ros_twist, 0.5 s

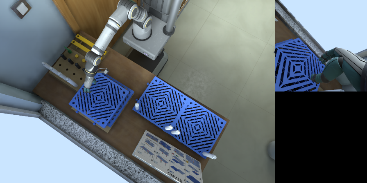R 612 4 241, 4 2 -100, 100 5 4, 45, tips 13 11 104, 18 67 105, 3 68 105. Base. Camera 675 377 1264, -18 -13 -98, -55 83 -1

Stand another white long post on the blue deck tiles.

twist: {linear: {x: 0.056, y: -0.237, z: -0.002}, angular: {x: -0.02, y: 0.06, z: -0.53}}
gripper: {position: 0.045}
thumb: {thumb_x: 0.000, thumb_y: 0.000, thumb_z: 0.000}
index: {index_x: 0.000, index_y: 0.000, index_z: 0.000}
middle: {middle_x: 0.000, middle_y: 0.000, middle_z: 0.000}
cmd_vel: {linear: {x: 0.000, y: 0.000}, angular: {z: 0.000}}
